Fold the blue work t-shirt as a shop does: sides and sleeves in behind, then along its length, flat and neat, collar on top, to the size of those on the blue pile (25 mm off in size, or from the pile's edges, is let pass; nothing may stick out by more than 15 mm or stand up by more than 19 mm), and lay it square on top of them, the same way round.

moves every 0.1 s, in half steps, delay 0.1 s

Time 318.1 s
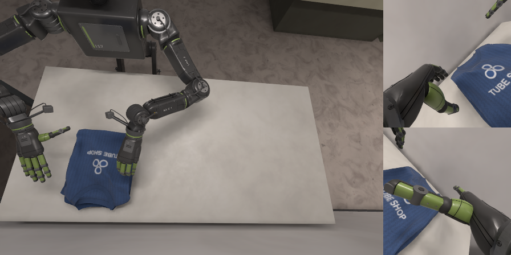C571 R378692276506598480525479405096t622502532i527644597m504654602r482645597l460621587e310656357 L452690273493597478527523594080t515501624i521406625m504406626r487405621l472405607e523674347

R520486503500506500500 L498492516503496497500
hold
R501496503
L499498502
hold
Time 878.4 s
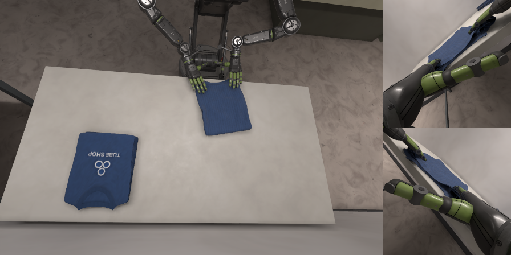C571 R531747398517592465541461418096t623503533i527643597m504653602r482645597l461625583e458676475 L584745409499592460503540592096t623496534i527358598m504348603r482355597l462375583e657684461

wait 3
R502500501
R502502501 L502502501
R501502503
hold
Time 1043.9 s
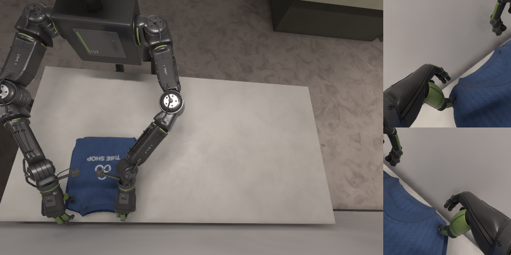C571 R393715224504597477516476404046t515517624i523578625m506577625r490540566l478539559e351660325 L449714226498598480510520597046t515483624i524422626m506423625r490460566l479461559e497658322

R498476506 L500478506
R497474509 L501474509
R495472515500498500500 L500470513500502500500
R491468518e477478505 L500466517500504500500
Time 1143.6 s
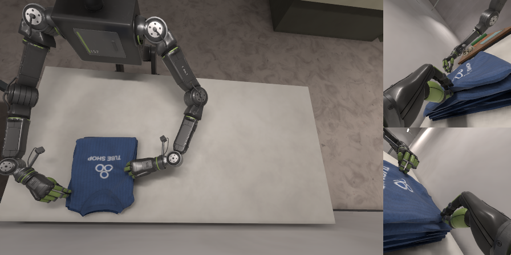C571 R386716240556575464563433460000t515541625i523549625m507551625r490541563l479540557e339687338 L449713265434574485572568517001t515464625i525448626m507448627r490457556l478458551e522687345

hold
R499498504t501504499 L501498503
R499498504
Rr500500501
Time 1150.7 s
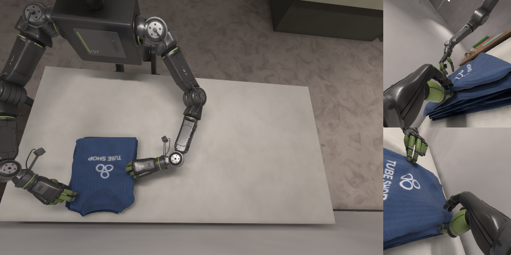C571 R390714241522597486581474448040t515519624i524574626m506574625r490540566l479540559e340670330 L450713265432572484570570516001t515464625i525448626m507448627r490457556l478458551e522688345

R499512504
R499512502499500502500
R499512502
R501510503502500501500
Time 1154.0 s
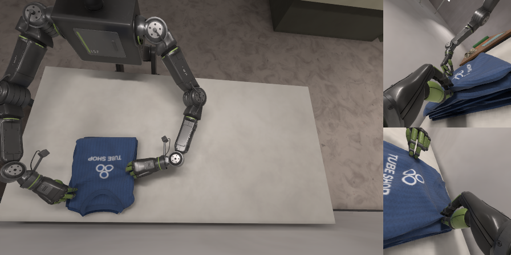C571 R390719241521597487582476447000t514537626i524550626m506553627r490540561l479540555e342672330 L450713265432572484570570516001t515464625i525448626m507448627r490457556l478458551e522688345

R502496501r500500497l500500498
Rl500500498
Rr500501498l500501498
R499498502
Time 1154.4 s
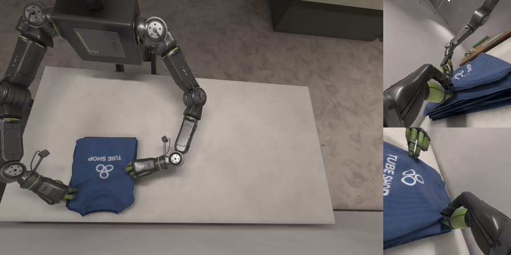C571 R390719241521597487582476447000t514537626i524550626m506553627r490540558l479541552e343672330 L450713265432572484570570516001t515464625i525448626m507448627r490457556l478458551e522688345

R501498503r500501499l500501499
Rr499501499l500501499
hold
R499498502r500501499
Rr500502499
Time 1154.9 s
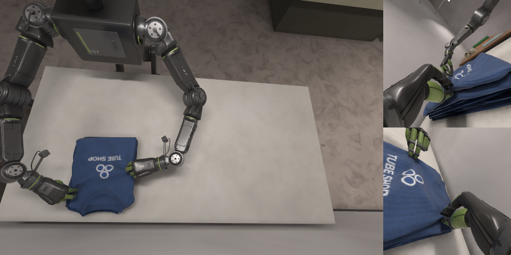C571 R390719241521597487582476447000t514537626i524550626m506553627r490541557l478542551e343672330 L450713265432572484570570516001t515464625i525448626m507448627r490457556l478458551e522688345

R501496503
R501496503
hold
hold
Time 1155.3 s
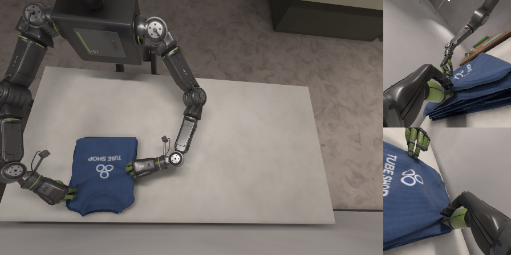C571 R391719241521597487582476447000t514537626i524550626m506553627r490543556l478542551e343672330 L450713265432572484570570516001t515464625i525448626m507448627r490457556l478458551e522688345

hold
R499494504497500497500
R497492503496500494500
R494492504496500494500
R494492504494500492500 L499500504499500502500e491510501
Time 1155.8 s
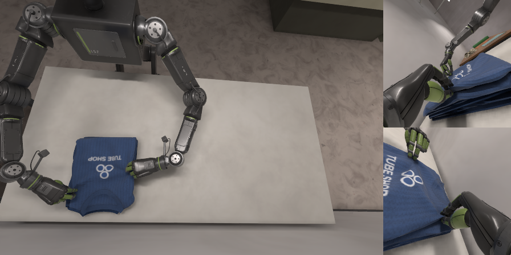C571 R390718241523596485581472448000t514537626i524550626m506553627r490543556l478542551e341673331 L450713265432572484570570516001t515464625i525448626m507448627r490457556l478458551e522688345

R494492504493500489500 Le489514502
R492492504493500489500 L499500502
R492494504494500487500 L499498502499500502500
R492498504492500487500 L499500502
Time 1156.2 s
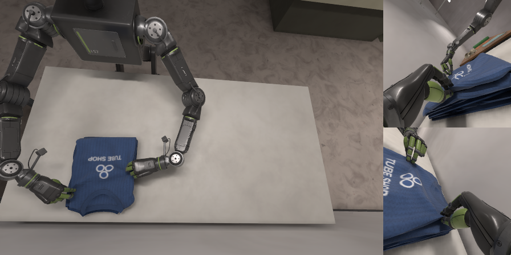C571 R389717241531593480578463450000t514537626i524550626m506553627r490543556l478542551e339676333 L449714265431571484569571516001t515464625i525448626m507448627r490457556l478458551e520690346

R489498502489500483500
R486498504487500483500 L499500502499500502500
R488498504489500483500
R489498502491500484500
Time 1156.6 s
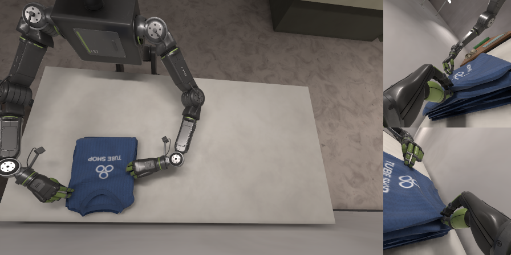C571 R387716240544585472572448454000t514537626i524550626m506553627r490543556l478542551e337681336 L449714265430570484568572516001t515464625i525448626m507448627r490457556l478458551e520690346

R490498503492500487500 L499498502
R490500503493500489500
hold
R499498504499500497500 L499498502499500502500
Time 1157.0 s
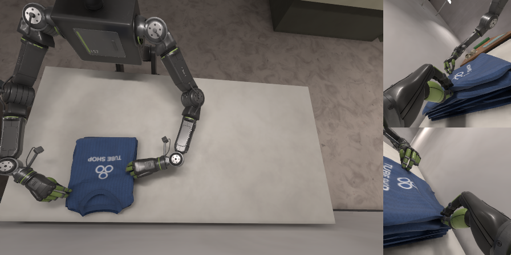C571 R386717240549581468568442456000t514537626i524550626m506553627r490543556l478542551e338684337 L449714265430570484568572516001t515464625i525448626m507448627r490457556l478458551e520690346

hold
hold
hold
hold
R497498503499500497500
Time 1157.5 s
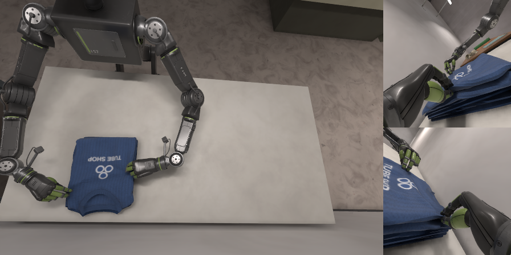C571 R386717240549581468568441456000t514537626i524550626m506553627r490543556l478542551e338684337 L449714265430569484567572516001t515464625i525448626m507448627r490457556l478458551e519691345

R497500503497500497500 L499500504
R497502503496500494500 L499500504499500502500
R497502503496500494500 L499500502
R497504503496500492500 L497500501499500504500
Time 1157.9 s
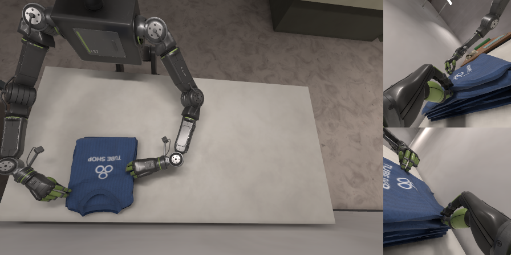C571 R385717240552578466566438458000t514537626i524550626m506553627r490543556l478542551e338686338 L449715265429568484567573516001t515464625i525448626m507448627r490457556l478458551e519691346

R497504503496500492500 L497500503
R497502503496500494500 L499502504
R497498503497500497500 L499500502499500502500
R497498503499500497500
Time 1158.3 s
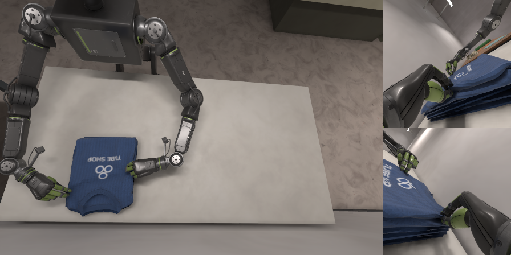C571 R385718240556575464563434459000t514537626i524550626m506553627r490543556l478542551e339687338 L449715265428567483565574515001t515464625i525448626m507448627r490457556l478458551e518692346

hold
hold
hold
R501496503t502516494i498493497m499493496 L497496503t501485495i498506498m499509496
R501494503t501508496i499500499m500499497r500499502l501499502 Lt501492497i499500499m499501497r500501502l500501501
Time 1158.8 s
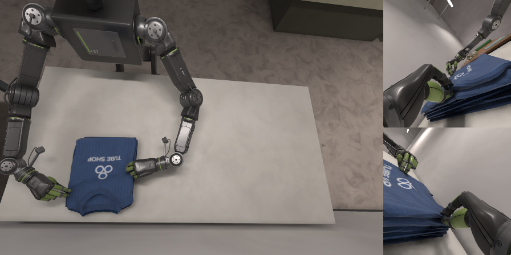C571 R385718240556574464562433460000t514537626i524550626m506553627r490543556l478542551e340687338 L448715265427567483565575515001t515464625i525448626m507448627r490457556l478458551e518692346

R502494501t501496498i500510501m500509498r500499504l501497504 L497494501t500504499i500487501m499490499r500501503l501502505
R502494501t501490499i500514500m500514499r500498508l500499505 L497494501t500511499i500486500m499483499r500501506l501502508
R502492501t501488500i500517499m500514501r500498507l500499504 L495492502t500513500i499485500m500485499r500501505
R502492501t500492500i500511499m500507501 L495492502t500508500i499494499m500492500
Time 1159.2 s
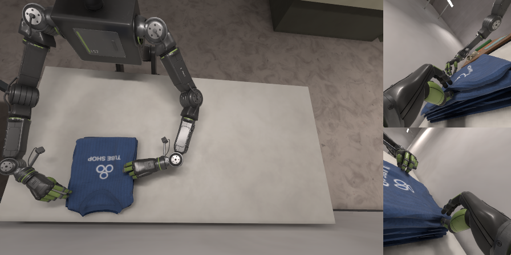C571 R385717240556574464562433460020t515529624i524562625m506565625r490540563l478540556e340687338 L448714265427567483565574515024t515472624i524434626m506433625r490459562l479461558e518692346

R504492501r500500502l500500502 L497494501m500498500r500500502l500500502
Rr500500501l500500502 L497494501r500500502
Rr500500501 Lm500501500r500500502
Lr500500502
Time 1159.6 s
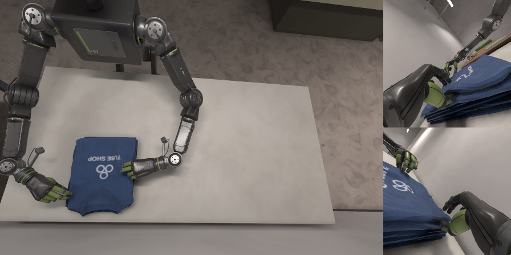C571 R385717240556574464563433460027t515526624i524568625m506568625r490540566l478540558e340687337 L447714265427567483565574515029t515475624i523432625m506431625r490459564l478461560e518692345

L499498502
Rl501499501 Lr500501501
hold
R496496505 L505498504
R491496507e489496500 L511498504
R486496510 L515496505
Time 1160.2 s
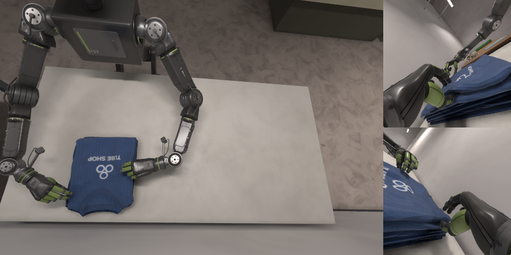C571 R385717240556574464562433460027t515526624i524568625m506568625r490540566l479539560e339686338 L448714265427567483565574515028t515475624i523432625m506432625r490460566l479461560e519692346

R481494512 L517496506
R480494514 L521498507
R480492514 L523498506
R480490514501500503500 L523496506499498496500
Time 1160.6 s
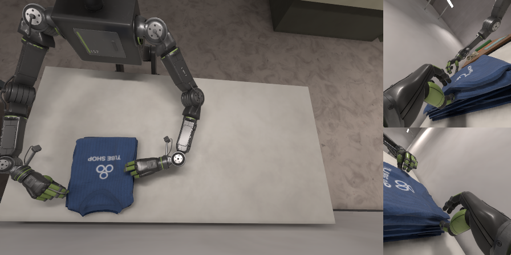C571 R381716242556574464563433460027t515526624i524568625m506568625r490540566l479539560e334687340 L452714266427567483565574515028t515475624i523432625m506432625r490460566l479461560e521692347

R478488515502502505500 L521492507500496494500
R481486517502504505500 L518490509502496494500
R483484517504504506500 L518488509502498494500
R484484516 L517488506502498494500
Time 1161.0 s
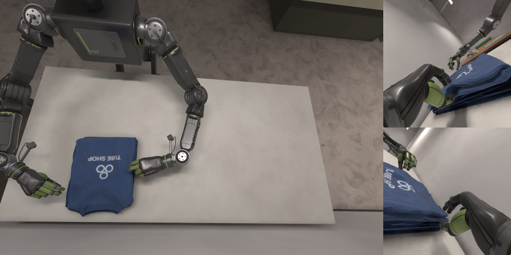C571 R377714245553577464564436457027t515526624i524568625m506568625r490540566l479539560e328686344 L457713267431570482568572517028t515475624i523432625m506432625r490460566l479461560e525690350

R487486512501502503500 L513488505501498496500
R493492508501502503500
hold
hold
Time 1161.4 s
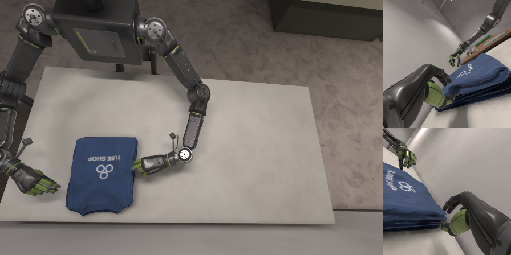C571 R374712247550579465565438455027t515526624i524568625m506568625r490540566l479539560e325686346 L459711268432572482569570519028t515475624i523432625m506432625r490460566l479461560e527689350

R498494506503502503500 L501494503502496494500
R498490512504506506500 L503490503503490491500
R497484514506508506500 L504486506503488491500
R498484516508508507500 L502488505506488489500
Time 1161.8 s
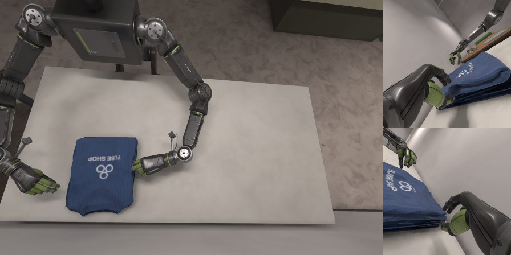C571 R374711248547581465565442452027t515526624i524568625m506568625r490540566l479539560e321684348 L460710268437575480571566523028t515475624i523432625m506432625r490460566l479461560e530687352

R497484516507508509500 L502486505507486487500
R496486518507510511500 L504484506505484487500
R497484520509512510500 L502484505505484487500e525464507
R497482520509512510500 L502484505507484486500
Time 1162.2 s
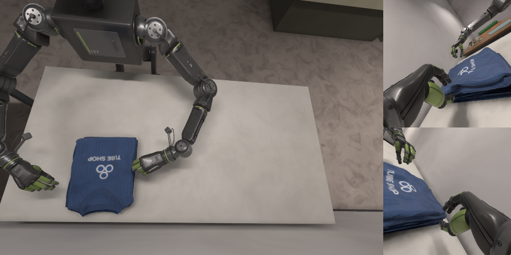C571 R373708251539586467565449444027t515526624i524568625m506568625r490540566l479539560e315678350 L461708268446581477574558534028t515475624i523432625m506432625r490460566l479461560e536680354

R497484520509512512500e475456504 L502482505508482484500
R498486523511512512500 L502484507508482484500
R498484523512512513500 L502484507508482484500
R500484523512512513500 L500484506510480484500
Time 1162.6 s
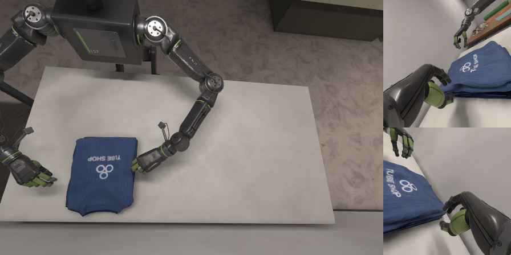C571 R372705256528592471563460434027t515526624i524568625m506568625r490540566l479539560e309668352 L462706269460588476575547547028t515475624i523432625m506432625r490460566l479461560e540670355

R498486523513512511500 L498484506512476483500
R498488523516514510500 L498486506516474484500
R499488521516514510500 L498486506517474487500
R499488521516514510500 L498486506517472487500
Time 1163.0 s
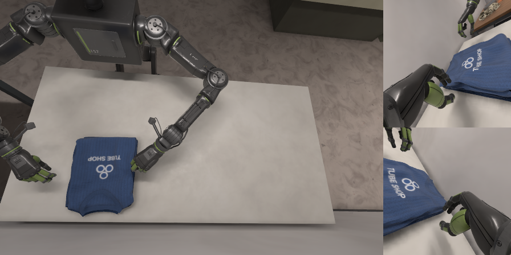C571 R371703261517596479559473424027t515526624i524568625m506568625r490540566l479539560e308662352 L463703270475595479570532564028t515475624i523432625m506432625r490460566l479461560e541661352

R501490522516514510500 L498486506517472487500
R501490522513512511500 L498488506517474487500
R501490522513512511500 L499490504517476489500
R500492519514512509500 L501490503515476488500
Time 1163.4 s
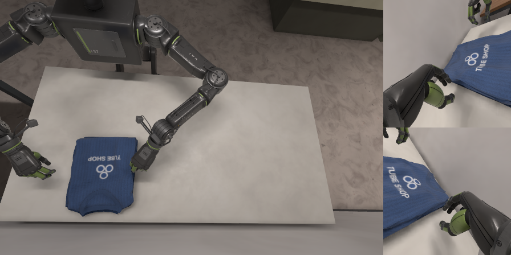C571 R371701265508599488553486416027t515526624i524568625m506568625r490540566l479539560e308658350 L463701271488599488557516580028t515475624i523432625m506432625r490460566l479461560e538658348

R500494517513510507500 L501490504512478489500e481482476
R500496517511508506500 L498490506512482489500e484480479
R501494515508508507500 L499494504512484491500
R502494513506506506500 L499494504509486493500
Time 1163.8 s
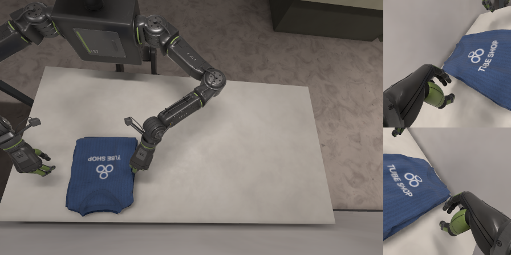C571 R371701269502600497546496411027t515526624i524568625m506568625r490540566l479539560e309656349 L463700272497600497545504589028t515475624i523432625m506432625r490460566l479461560e535654344

R501496509505504504500
R501498504
hold
hold
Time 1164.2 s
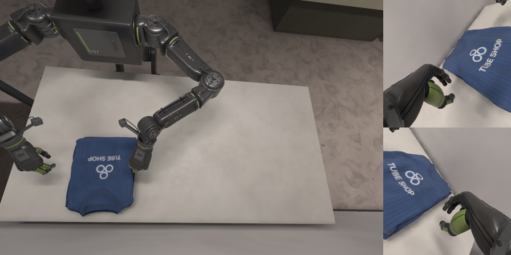C571 R371700270500600500544500410027t515526624i524568625m506568625r490540566l479539560e310656349 L463699272500600500541500591028t515475624i523432625m506432625r490460566l479461560e534653343

Li500499500
Lt515495500i501489501m500495502r500500501
Lt539475492i503464497m500474504r499499517l500501506
Lt549456477i503445486m500443496r496473548l497492529
Lt534443462i502442473m498432481r493421545l487458543
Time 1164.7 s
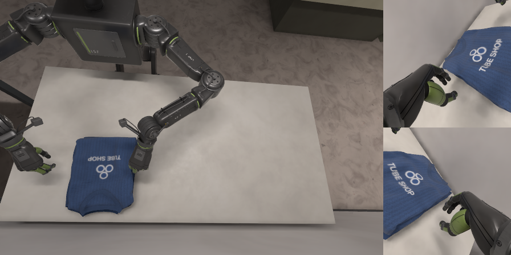C571 R371700270500600500544500410027t515526624i524568625m506568625r490540566l479539560e310656349 L463699272500600500541500591036t544461622i526407625m506414629r490461578l479462564e534653343

Lt501443457i500465478m498447475r494403514l480425523
Lt486462471i500486489m498477486r496426483l482431498
Lt489483486i500493493m499490491l495458482
Lt495494495m500495494r499489490l500485488
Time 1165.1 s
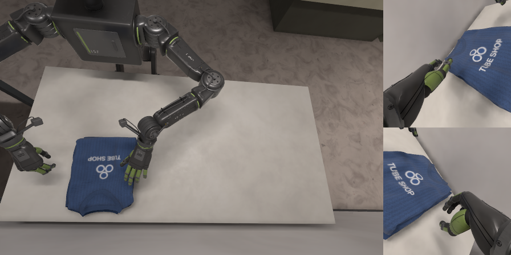C571 R371700270500600500544500410027t515526624i524568625m506568625r490540566l479539560e310656349 L463699272500600500541500591027t558399576i527361601m504352608r483361604l459387594e534653343

R502498501t500495500i500506500m500506500 L501500504t498498498r500496496
R506498489499496497500 L500504523499506502500t498500501l501499499
R512498479497494497500 L500512542497514503500l501500500
R516500472494492498500 L498518554494518506500
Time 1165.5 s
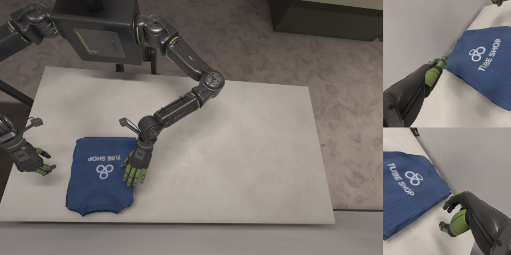C571 R371701268501600499546499411036t515522624i524573625m506573625r490540566l479539560e311656347 L463700275499600499544501590029t555396574i527357597m504347602r482355598l460379587e537654346

R518500466494492498500e523500478 L498520561494520506500l500499499
R517500464495492496500 L498520567492522506500l499498497
R520500462493490495500 L498522567491524507500
R520504461493490495500 L498526567493526508500
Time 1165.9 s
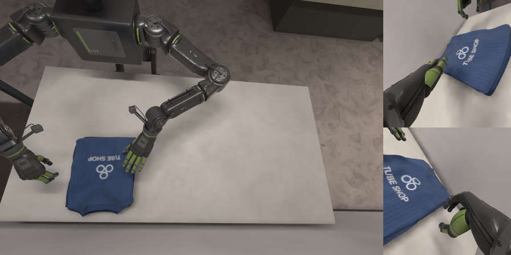C571 R375701260503600496551495414038t515521624i524574625m506573625r490540566l479539560e316657342 L463705289494600493557509582030t555397575i527357597m504347602r482355598l460378587e544657356

R518502460493490495500 L498526567493528508500
R518504460493488495500 L498524561490528509500
R518506462493488495500 L498524554490530509500
R517506464491488495500 L497526545490532509500
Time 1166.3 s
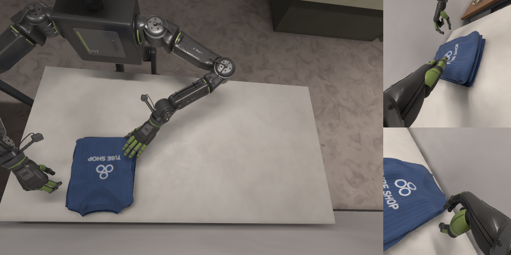C571 R380702251507599492558489420038t515521624i524574625m506574625r490540566l479539560e323660337 L462711302485598489572518567030t555397575i527357597m504347602r482355598l460379588e550659367

R516506465491488497500 L496524535490530509500
R515506469493488495500 L499522521493528508500
R514506473493490495500 L499520510495526507500
R511508474495492496500 L499518504495522507500
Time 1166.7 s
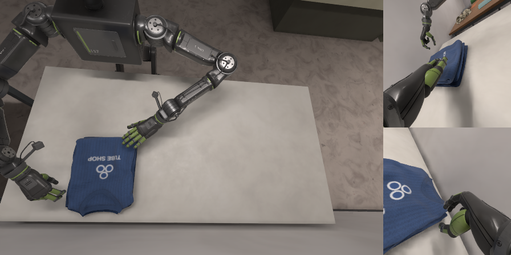C571 R384704243512599487565483426038t515521624i524574625m506574625r490540566l479539560e331663333 L461717308476596487584527548030t555397575i527357597m504347602r482355598l460379588e551659370

R511510476495494496500 L497518501495518507500
R510508478495494496500 L498518499498518506500
R509510480495494496500 L496514499499518504500
R509510480497494497500 L495512496499516504500
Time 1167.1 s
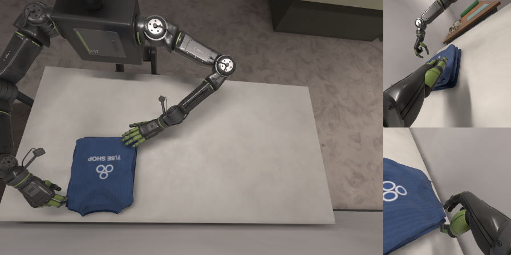C571 R386707237515598485568478430038t515521624i524574625m506574625r490540566l479539560e338666330 L461721308470595489588532535030t555397575i527357597m504347602r482355598l460379588e550663369

R508512484497494497500 L494512494498514506500e491514484
R507510487497494497500 L495510490496514505500
R504510489496494499500 L495508490496514505500
R503508491496496499500 L493508489499512504500
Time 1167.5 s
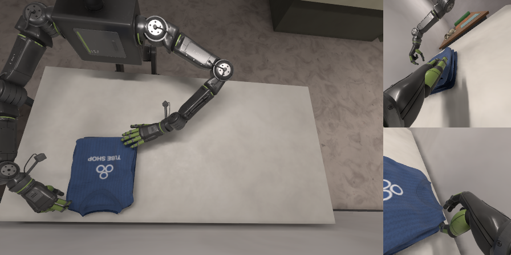C571 R388710233518597484571475434038t515521624i524574625m506574625r490540566l479539560e345667328 L460723306465593491590536524030t555397575i527357597m504347602r482355598l460379588e548667366

R504508495497496497500 L494506487499512504500
R503508497497496497500 L494504487499510504500
R501506498 L492502487499508502500
R499502502498498499500
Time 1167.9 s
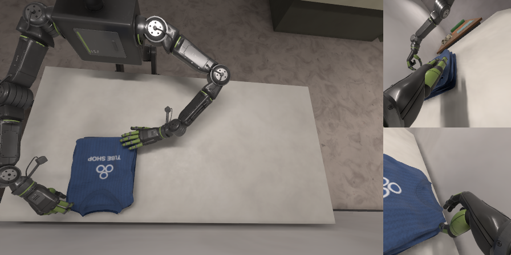C571 R389712231521596482572473437038t515521624i524574625m506574625r490540566l479539560e350668327 L459725303462592493591539516030t555397575i527357597m504347602r482355598l460379587e545670362

hold
L499498502
L499498502499500502500
hold
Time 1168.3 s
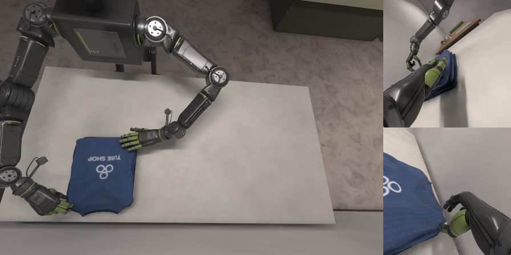C571 R389712231521596482573472438038t515521624i524574625m506574625r490540566l479539560e350668327 L458725302461592494591539515030t555397575i527357597m504347602r482355598l460379587e545670362

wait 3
R499496504
hold
R497496503
hold
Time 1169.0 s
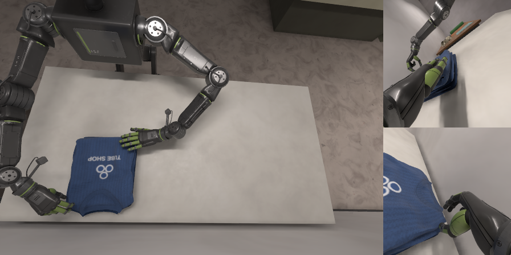C571 R389712231521596482573472437038t515521624i524574625m506574625r490540566l479539560e350668327 L458725302461592494590540515030t555397575i527357597m504347602r482355598l460378587e545671362

hold
hold
R501500504 L499504502
R501504504 L499510502
R499508504 L497512501
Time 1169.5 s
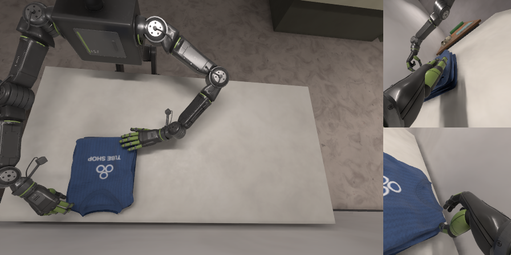C571 R389713231521596482573472437038t515521624i524574625m506574625r490540566l479539560e350668327 L458726302461592494591540515030t555397575i527357597m504347602r482355598l460378587e545671362

R499508504 L497514501
R498510506 L499516502
R498510506 L499518504
R499510504 L497518503
